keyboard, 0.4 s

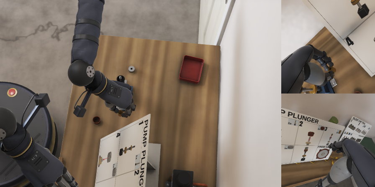R -192 1049 246, 0 100 0, 77 0 -64, 96, tips 15 -12 123, 21 106 124, 4 106 125, -13 107 122, -28 104 102. L -52 1276 495, 0 100 1, -98 0 21, 7, tips 15 -36 124, 24 -60 125, 6 -57 125, -10 -43 56, -22 -42 51. Base. Camera 1360, 1 92 40, 100 -1 0

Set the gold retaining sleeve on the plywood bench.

L> f48 s10 x7
